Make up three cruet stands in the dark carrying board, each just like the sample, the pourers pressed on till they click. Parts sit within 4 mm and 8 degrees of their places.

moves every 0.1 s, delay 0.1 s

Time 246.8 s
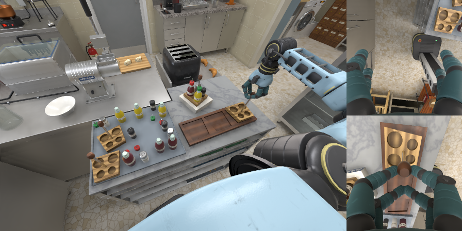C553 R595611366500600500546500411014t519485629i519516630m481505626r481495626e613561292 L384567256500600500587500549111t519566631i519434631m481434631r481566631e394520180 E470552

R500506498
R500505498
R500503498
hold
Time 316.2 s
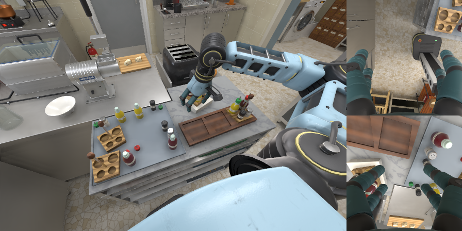C553 R519598342491599513421501439062t519461631i519539631m481539631r481461631e597554316 L384568256500600500587500549111t519566631i519434631m481434631r481566631e395519180 E470552

R420503459502470505500
R420503459502470505500
R421503458501471505500e428502528
R421503458501471505500
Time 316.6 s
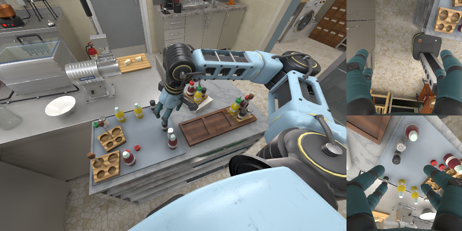C553 R493599329483598512445501416062t519461631i519539631m481539631r481461631e578555329 L385568256500600500587500549111t519566631i519434631m481434631r481566631e395519180 E470552

R421503458501471505500
R421503458501470506500
R422503457501470506500
R422504457500470506500
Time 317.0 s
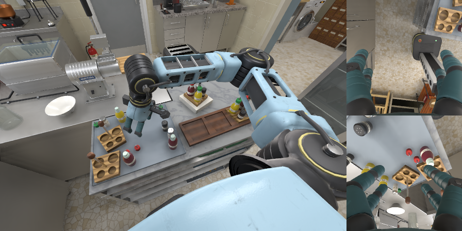C553 R467600317476597507475500403062t519461631i519539631m481539631r481461631e553556335 L385568256500600500587500549111t519566631i519434631m481434631r481566631e395519180 E470552

R423504456500471506500
R424504457499471506500
R430506460499474506500
R438509464499477505500
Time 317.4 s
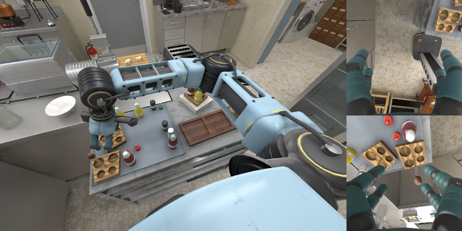C553 R442601303471596498507500400062t519461631i519539631m481539631r481461631e529557332 L385568256500600500587500549111t519566631i519434631m481434631r481566631e396519180 E470552

R456513474500484504500
R473516483500490503500
R488513492500495503500
hold
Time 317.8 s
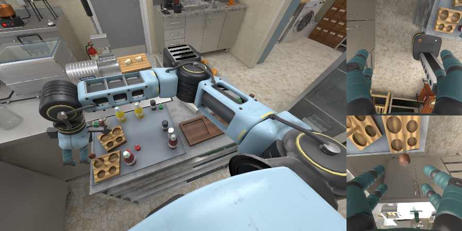C553 R425605294469595491528500404062t519461631i519539631m481539631r481461631e515560325 L385568256500600500587500549111t519566631i519434631m481434631r481566631e396519180 E470552

hold
R501500499
hold
hold
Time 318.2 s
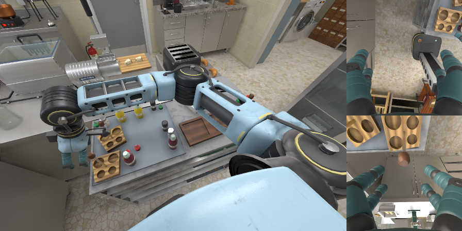C553 R423607293467594490530500405062t519461631i519539631m481539631r481461631e514561324 L385568256500600500587500549111t519566631i519434631m481434631r481566631e396519180 E470552

hold
hold
R503499500
R503499500
R503499500
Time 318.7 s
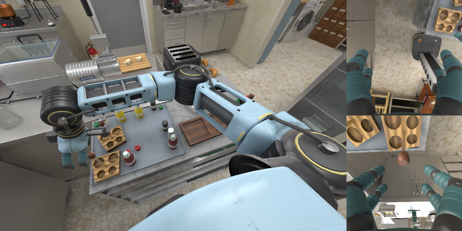C553 R423607293467594490530500405062t519461631i519539631m481539631r481461631e514561324 L385568256500600500587500549111t519566631i519434631m481434631r481566631e396519180 E470552

hold
hold
R502509500t500506500i500494500m500494500r500506500
R502517500t500512500i500488500m500488500r500512500
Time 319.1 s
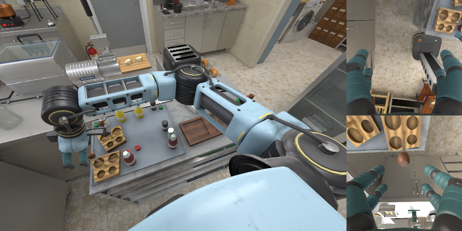C553 R424607293467594490530500405060t519462631i519538631m481538631r481462631e514561325 L385568256500600500587500549111t519566631i519434631m481434631r481566631e396519180 E470552

R502520500t500512500i500488500m500488500r500512500
R502517500t500512500i500488500m500488500r500512500
R502510500500500500500t500512500i500488500m500488500r500512500
Rt500512500i500488500m500487500r500512500
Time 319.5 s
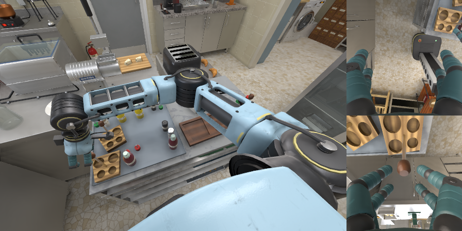C553 R424613293467594490530500405031t519477631i519524631m481524631r481476631e514564324 L385568256500600500587500549111t519566631i519434631m481434631r481566631e396519180 E470552

Rt500504499i500494499m500494499r500506499
Rt500515494i500477491m500477491r500523491
Rt500525487i500463478m500464478r500536478
R501498499t500532480i500455466m500458466r500542467
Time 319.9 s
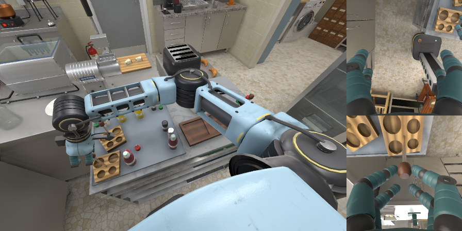C553 R424613294467594490530500405016t519484630i519516630m481505626r481494626e514564324 L385568256500600500587500549111t519566631i519434631m481434631r481566631e396519180 E470552

R501493499t500530481m500468474r500531474
R502487499t500530482i500456467r500531476
R502477500i500456466r500531475
R502467500t500530482i500455465m500468474r500532474
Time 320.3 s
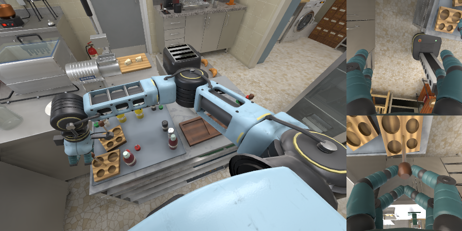C553 R424611293467594490530500405014t519486629i519516630m481504626r481495626e514563324 L385568256500600500587500549111t519566631i519434631m481434631r481566631e396519180 E470552

R502456500
R504449500
R512446503
R521447507t499530483i500456466m500469474r500531475
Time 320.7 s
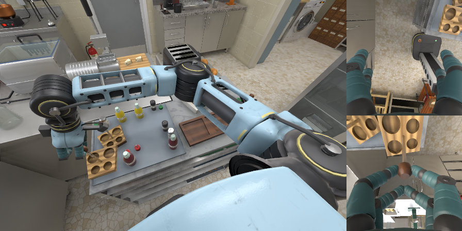C553 R424598294467594490530500405014t519486629i519516630m481505626r481495626e514558325 L385568256500600500587500549111t519566631i519434631m481434631r481566631e396519180 E470552

R530452512
R538459516
R548471521t500529483i500456467m500469475r500530476
R558482525
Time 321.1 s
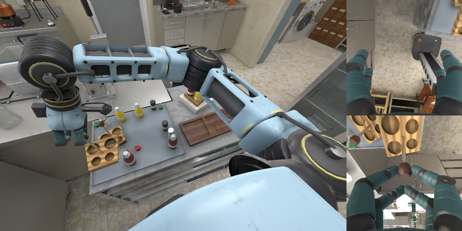C553 R434583297467594490530500405014t518486629i519516630m481505626r481495626e520551328 L385568256500600500587500549111t519566631i519434631m481434631r481566631e396519180 E470552

R566491528t500528484i500457468m500470476r500530477
R570497530500499499500
R572501531
R572502531
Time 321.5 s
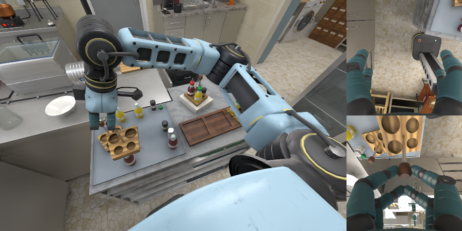C553 R456579307466594490530501405015t518486629i519516630m481505626r481495626e544553335 L385568256500600500587500549111t519566631i519434631m481434631r481566631e396519180 E470552

R572503531e575506497
R572503530t500528485i500457469m500471477r500529478
R572503530
R572502530
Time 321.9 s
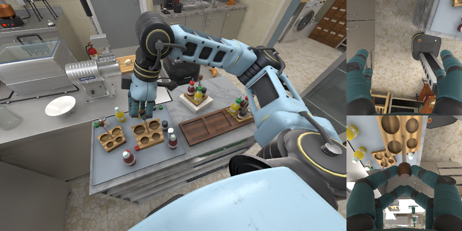C553 R479580317466594490530501405015t518485629i519516630m481505626r481495626e569555332 L385568256500600500587500549111t519566631i519434631m481434631r481566631e395519180 E470552

R572502530i500458469m500471478
R572502530500499499500t500527485i500458470r500528479
R571503530
R571504530t500527486i500459471m500472479
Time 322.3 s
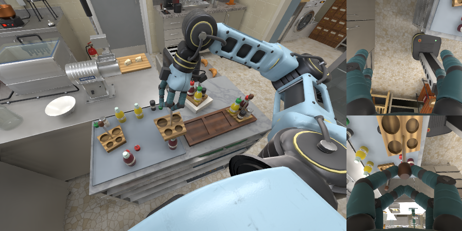C553 R502581327466594490531501405015t518485629i519516630m481505626r481495626e591555321 L385568256500600500587500549111t519566631i519434631m481434631r481566631e395519180 E470552

R571505530
R571506530
R571508530
R571511529t500526487i500460472m500473480r500527481
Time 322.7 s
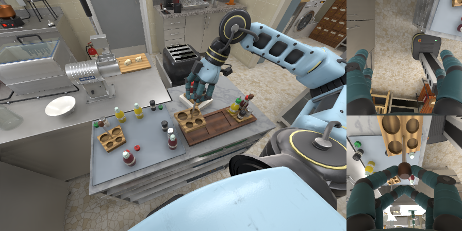C553 R524583337466594489531500405015t518485629i519516630m481505626r481495626e606552305 L384568256500600500587500549111t519566631i519434631m481434631r481566631e395519180 E470552

R570515529500499499500e522494464
R568520528e516495469
R563527526t500525487i500461473m500474481r500526481
R557533523i500461474m500475482r500525482
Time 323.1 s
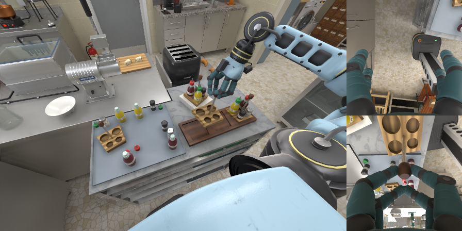C553 R543588346466593489532500405015t518485630i519516630m481505626r481495626e611550296 L384568256500600500587500549111t519566631i519434631m481434631r481566631e395519180 E470552

R548536519t500524488i500462475m500475483r500525483
R540536516r500524483
R531534512
R523531508
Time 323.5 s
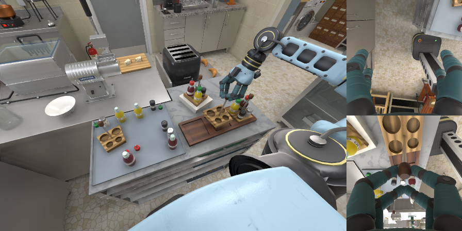C553 R558599352466593488532500405015t518485630i519516630m481505626r481495626e613549291 L384567256500600500587500549111t519566631i519434631m481434631r481566631e395519180 E470552

R514524504t500523489i499463476m500476484r500524484
R507518501
hold
R501504499
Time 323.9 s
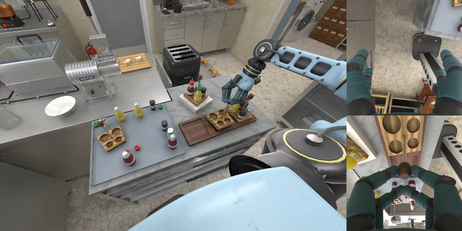C553 R563607354467594489532500405015t518485630i519516630m481505627r481495626e613549291 L384567256500600500587500549111t519566631i519434631m481434631r481566631e395519180 E470552

Ri499464477m500477484r500523485
Ri499464477
Rt500522489i499464477r500522485
Ri499464477
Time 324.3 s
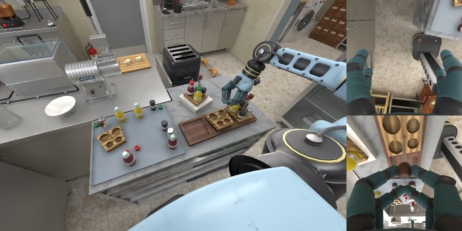C553 R563608354467594489532500405015t518485630i519516630m481505627r481495626e613549291 L384568256500600500587500549111t519566631i519434631m481434631r481566631e395519180 E470552

hold
hold
R498498498
hold
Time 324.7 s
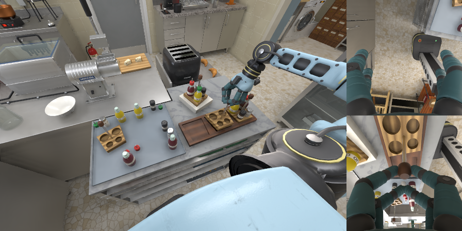C553 R563608354467594489532500405015t518485630i519516630m481505627r481495626e613549291 L384568256500600500587500549111t519566631i519434631m481434631r481566631e395519180 E470552

hold
hold
hold
hold
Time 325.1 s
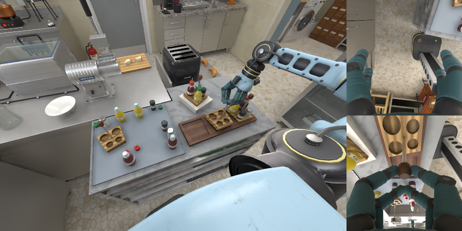C553 R563608354467594489532500405015t518485630i519516630m481505627r481495626e613549291 L384568256500600500587500549111t519566631i519434631m481434631r481566631e395519180 E470552

R500500499500501499500
hold
R500502500
R500504499500501500500
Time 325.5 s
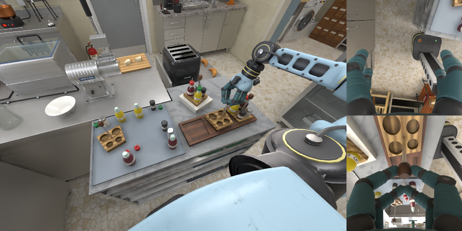C553 R563608354468594489531500405015t518485630i519516630m481505627r481495626e613549291 L384568256500600500587500549111t519566631i519434631m481434631r481566631e395519180 E470552

R501504500i499464477r500523485
R501503500500502500500i499464477
R500503500i499464477
R500505499501501500500i499464477
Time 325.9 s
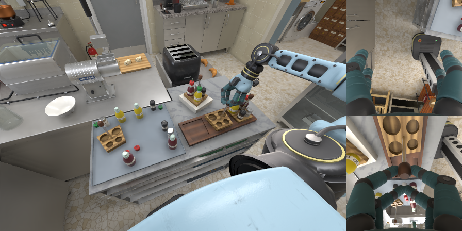C553 R563610354468594489530499405015t518485630i519516630m481505627r481495626e613549291 L384567256500600500587500549111t519566631i519434631m481434631r481566631e395519180 E470552

R500506499i499464477
R500505499i499464477
R500499499i499464477
Ri499463477
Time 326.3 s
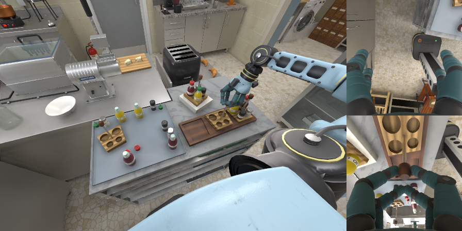C553 R563611355468594490530500405015t518485630i519516630m481505627r481495626e613549292 L384568256500600500587500549111t519566631i519434631m481434631r481566631e395519181 E470552

Ri499464477
Ri499463477
Ri498463477
Ri498463477
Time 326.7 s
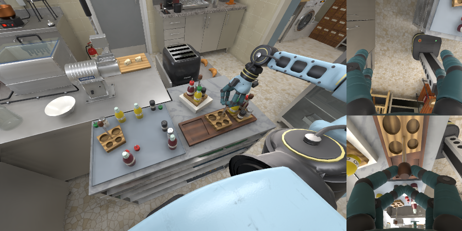C553 R563611354467594490530500405015t518485630i519516630m481505627r481495626e613549291 L384567256500600500587500549111t519566631i519434631m481434631r481566631e395519180 E470552

R500498498i498463477
R500496499i498463477
R501492499i498464477
R501490499i498464477
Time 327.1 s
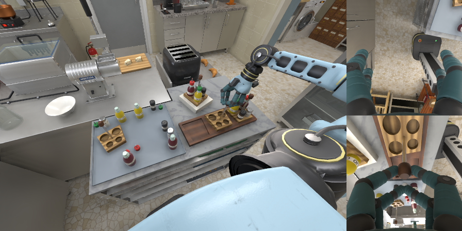C553 R563611354467594490530500405015t518485630i519516630m481505627r481495626e613549291 L384568256500600500587500549111t519566631i519434631m481434631r481566631e395519180 E470552

Ri498464477
Ri498463477
Ri498463476
Ri498463476
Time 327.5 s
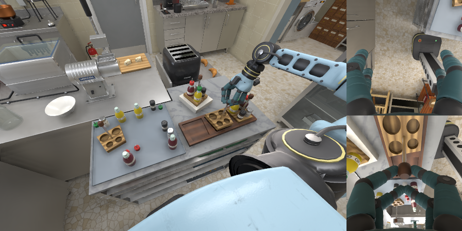C553 R563609354467594490530500405015t518485630i519516630m481505627r481495626e613548291 L384567256500600500587500549111t519566631i519434631m481434631r481566631e395519180 E470552

Ri498463477
Ri498463476
R500500499i498463476
R499502499i498463477
R499504499i498463477
